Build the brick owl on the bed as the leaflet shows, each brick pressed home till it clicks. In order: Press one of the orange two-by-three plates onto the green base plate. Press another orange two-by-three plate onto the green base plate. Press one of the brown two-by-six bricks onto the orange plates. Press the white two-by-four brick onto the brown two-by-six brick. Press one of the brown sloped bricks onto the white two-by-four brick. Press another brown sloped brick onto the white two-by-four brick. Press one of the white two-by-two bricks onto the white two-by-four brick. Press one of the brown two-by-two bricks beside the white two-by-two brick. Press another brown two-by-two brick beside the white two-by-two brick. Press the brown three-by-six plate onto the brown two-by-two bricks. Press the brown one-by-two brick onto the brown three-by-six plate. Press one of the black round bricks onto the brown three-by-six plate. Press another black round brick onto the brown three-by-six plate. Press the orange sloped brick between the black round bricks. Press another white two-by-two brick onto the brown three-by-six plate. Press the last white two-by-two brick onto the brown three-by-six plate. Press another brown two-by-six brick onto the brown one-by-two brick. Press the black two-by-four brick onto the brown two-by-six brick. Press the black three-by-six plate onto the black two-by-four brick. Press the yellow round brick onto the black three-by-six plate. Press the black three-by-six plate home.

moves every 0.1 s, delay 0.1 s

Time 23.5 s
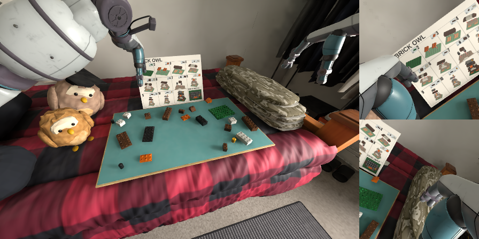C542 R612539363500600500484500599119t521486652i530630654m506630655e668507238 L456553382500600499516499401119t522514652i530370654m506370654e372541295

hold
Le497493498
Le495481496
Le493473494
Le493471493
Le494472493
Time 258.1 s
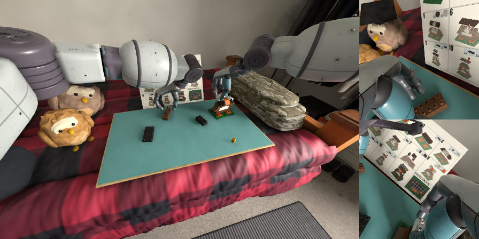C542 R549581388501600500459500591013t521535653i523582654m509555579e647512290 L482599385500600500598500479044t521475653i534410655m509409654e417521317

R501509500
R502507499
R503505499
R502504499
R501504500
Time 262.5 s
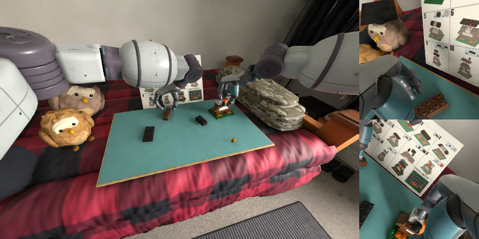C542 R556583382499600504459496591023t521527653i522588655m509554593e654517282 L482599386500600501598500479044t521475653i534410655m509409654e417521318

R500497501 L497517503
R500494501 L499516501
R499492500t500502500i501496500e499500502 L500513500
R500490497500499500500t500505500i501492499 L500510500
R502490494500497500500i501491499 L500506500t500497500i500503500m500501500
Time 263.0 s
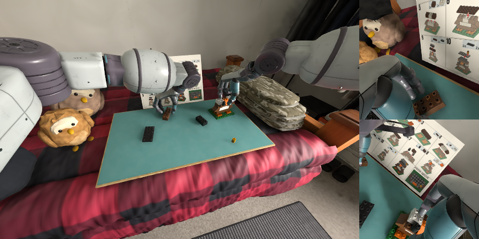C542 R555581381500600501459499591025t521528653i522592656m509554593e654516282 L481607386500600500598500479044t521475653i534410655m509409654e416526317

R503493485501493500500t500505500i501494499 Lt500494500i500506500m500505500
R503497475501488501500t500506498i501491498m500500499 L500501500
R505503467501484501500t500499500i500499500m500501500 Lt500495500i500506500m500505500
R506509464502483502500t500503500i500498500 Lt500496500i500506500m500505500
R506514463502482502500t501513497i501489497m500500498 Lt500496500i500506500m500505500
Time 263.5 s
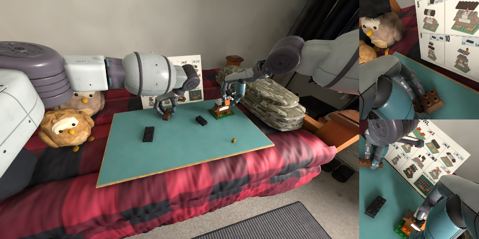C542 R557579372499600503444497583011t522535652i523580654m509554592e659519273 L481608386500600500598500479033t522469653i534416655m509414654e417527318

R506517462501481502500t500500501i500501500m500500501 Lt500500499i500501500m500505500
R506519462501481503500t500496501 Lm500501500
R506521462501482503500i499508502 Lt501486497i499508498m499505498
R506523462501482503500 Lt502472493i498515496m499510496
R506525464500482503500t500499500 Lt504463487i498520493m499516493
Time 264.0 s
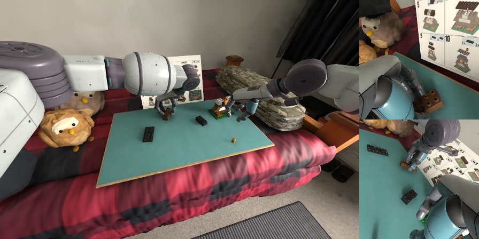C542 R560588351494600507420491560013t521535653i523582654m509554593e667531256 L480608386500600500598500479028t521468653i534419655m509419654e416527318

R505525468500484502500
R504523474500487502500 Lt504465487i497520493m499517493
R502518483499491501500
R501513491499495501500
R501507497
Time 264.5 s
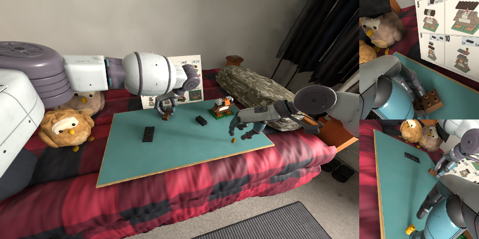C542 R562600336489599506408488537014t521534653i523582654m509555593e670538245 L480608386500600500598500479025t521465653i534420655m509419654e416527318

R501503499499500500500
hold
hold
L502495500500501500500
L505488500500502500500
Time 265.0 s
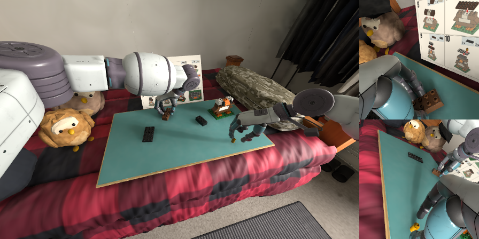C542 R562601335489599505407488536014t521534653i523582654m509555593e671539245 L481608386500600500598500479025t521465653i533420655m509419654e417527318

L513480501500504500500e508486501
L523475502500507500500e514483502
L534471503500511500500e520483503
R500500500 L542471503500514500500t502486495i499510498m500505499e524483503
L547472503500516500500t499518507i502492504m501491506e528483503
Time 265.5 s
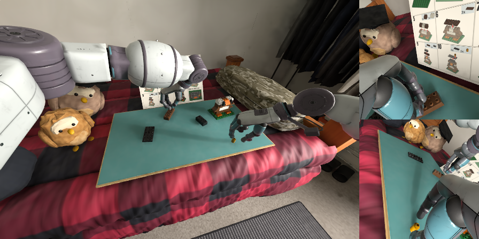C542 R562601335489599505407488536014t521534653i523582654m509555593e671539245 L490597387500600500595500469000t522443646i532432651m508433649e422520318

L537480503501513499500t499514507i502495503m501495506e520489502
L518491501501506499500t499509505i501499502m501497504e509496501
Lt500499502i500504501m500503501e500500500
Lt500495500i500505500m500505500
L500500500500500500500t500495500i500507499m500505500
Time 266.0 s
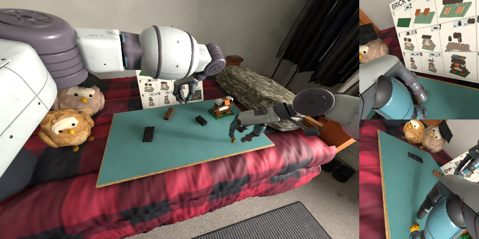C542 R562601335489599505407488536014t521534653i523582654m509555593e670539245 L505589388500600500588500453005t521454653i534429655m509429654e430515319

L500499500t500504500i500497500m500497500
L497499500500499500500t500509500i500492500m500492500
L492501499500498500500t500512500i500487500m500488500
L486504499500497500500t500512500i500488500m500488500
L480508499500495500500t500512500i500488500m500489500
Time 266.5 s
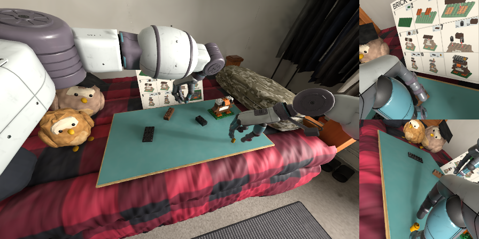C542 R562601335489599505407488536014t521534653i523582654m509555593e670539245 L503589388500600500589500454013t521459653i534426655m509425654e429515319

L475512498500494500500t500512500i500488500m500489500
L473515498500493500500t500509500i500491500m500492500e482506497
L473517499500493500500e483507497
L477516499499494500500e487508498
L481515498499495500500
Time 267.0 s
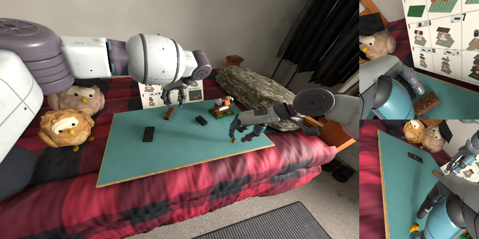C542 R562601335489599505407488536014t521534653i523582654m509555593e671539245 L491596387500600501593500464044t521474653i534410655m509410654e421519318

L487513499500497500500
L493510500
L497505500
L500502500
hold
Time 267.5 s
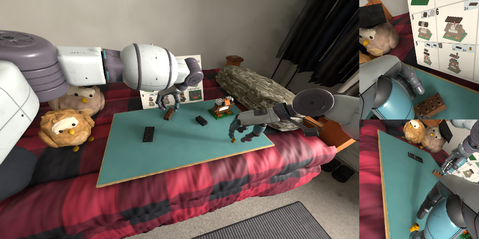C542 R562602335489599505407488536014t521534653i523582654m509555593e671539245 L484602387500600500595500469045t521475653i534409655m509410654e417522317

L500500500500499500500
hold
hold
L499504500500501500500
L498508500
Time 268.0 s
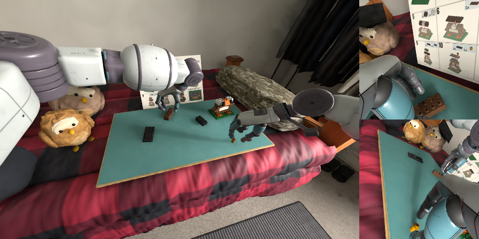C542 R562602336489599505407488536014t521534653i523582654m509555593e671538245 L484602387500600500595500469045t521475653i534409655m509410654e417523317

L498512500500501501500
L499514500
L500512500
L500508500e500501500
hold
